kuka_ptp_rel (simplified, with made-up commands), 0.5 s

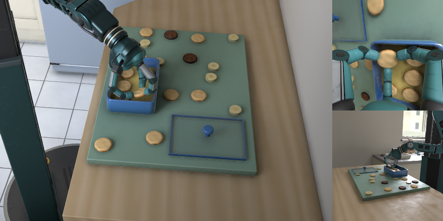R joints 66 -31 126 15 -31 162, 216 -246 972, 23 -37 -90, -50 75 -43, 37, tips 0 -27 136, 23 13 137, -23 13 137. Torso joints 836. Base. Camera -48 -1098 1829, 26 65 -72, 94 -33 4

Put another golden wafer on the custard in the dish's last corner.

PTP_REL {A1 0.04, A2 0.01, A3 -2.18, A4 1.17, A5 2.08, A6 -1.33}
GRIP(36.9)
SET_thumb({thumb_x 0.0, thumb_y -3.3, thumb_z 1.7})
SET_index({index_x 5.9, index_y 3.0, index_z 2.3})
SET_middle({middle_x -5.9, middle_y 3.0, middle_z 2.4})
